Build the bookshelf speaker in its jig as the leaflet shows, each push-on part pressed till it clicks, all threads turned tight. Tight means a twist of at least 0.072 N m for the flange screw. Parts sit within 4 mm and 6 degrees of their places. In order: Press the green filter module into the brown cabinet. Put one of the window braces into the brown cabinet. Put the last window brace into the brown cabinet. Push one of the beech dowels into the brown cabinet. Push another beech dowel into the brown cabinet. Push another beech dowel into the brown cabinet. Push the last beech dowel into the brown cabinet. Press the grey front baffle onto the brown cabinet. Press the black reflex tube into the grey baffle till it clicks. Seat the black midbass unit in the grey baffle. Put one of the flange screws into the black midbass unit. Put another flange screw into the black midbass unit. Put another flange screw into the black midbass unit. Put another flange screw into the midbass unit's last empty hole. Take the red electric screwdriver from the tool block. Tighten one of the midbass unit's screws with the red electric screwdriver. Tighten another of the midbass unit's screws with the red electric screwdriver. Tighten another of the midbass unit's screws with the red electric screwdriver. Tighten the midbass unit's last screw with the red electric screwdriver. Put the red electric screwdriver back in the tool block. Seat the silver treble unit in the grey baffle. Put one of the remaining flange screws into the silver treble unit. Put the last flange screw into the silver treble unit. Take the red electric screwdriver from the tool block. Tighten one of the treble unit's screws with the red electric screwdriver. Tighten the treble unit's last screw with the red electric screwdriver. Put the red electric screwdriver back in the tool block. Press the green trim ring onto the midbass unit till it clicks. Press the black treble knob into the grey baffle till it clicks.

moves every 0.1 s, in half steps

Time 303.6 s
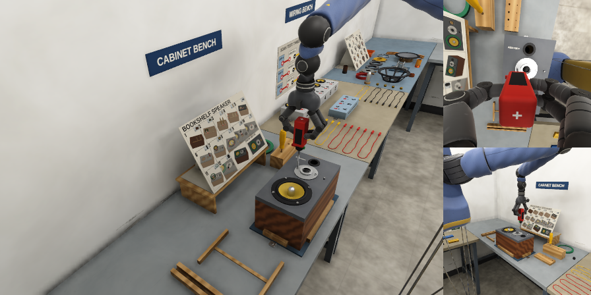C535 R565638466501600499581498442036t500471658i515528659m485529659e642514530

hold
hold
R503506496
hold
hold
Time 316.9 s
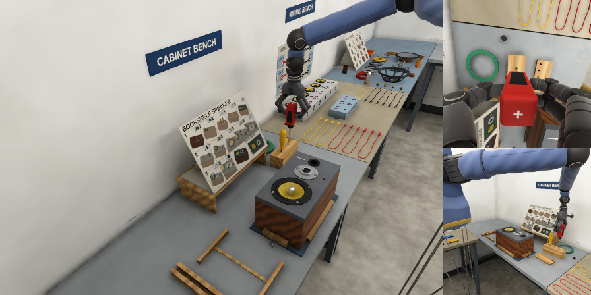C535 R576664552501600498582498442036t500471658i515529660m485529660e676536539

hold
hold
hold
hold
R500506498500500498500
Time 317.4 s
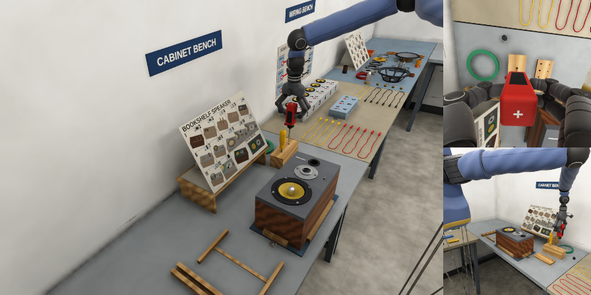C535 R576664552501600499582499442036t500471658i515529660m485529659e676536539

R500518498
R501526496
R501532496e489530502
R500546498e491544503
R502560498e483542503
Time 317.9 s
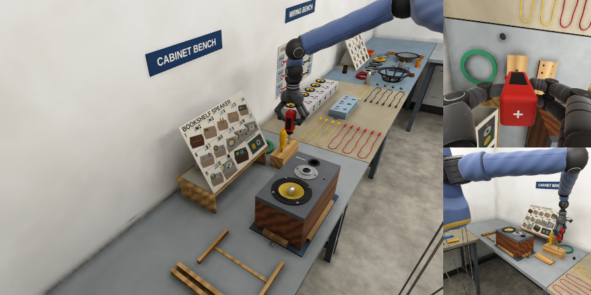C535 R576676552502600499582498442036t500471658i515529660m485529660e673542540

R503552496
R501532496
R501516494
hold
hold
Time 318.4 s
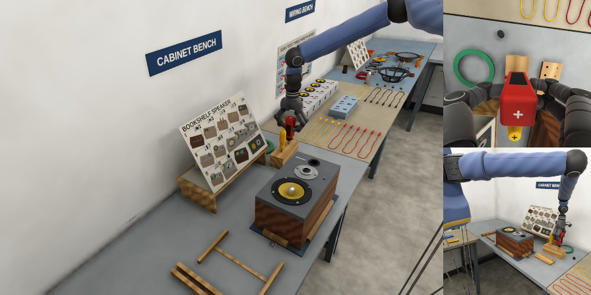C535 R576683552502600499582498442036t500471658i515529660m485529660e671546540

hold
R502496498t500515493i500488495m500488495
Rt500505498i500495499m500495499
Rt500499500i500501500m500501500
Rt500498500i500502500m500502500
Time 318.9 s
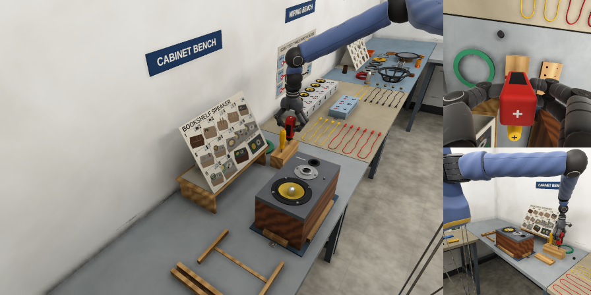C535 R576683552501600499582498442038t500469658i515529660m485530660e671546540

Rt500497500i500503500m500503500
R501498496t500496500i500504500m500504500
Rt500495502i500505502m500505502
Rm500503502
Ri500502501
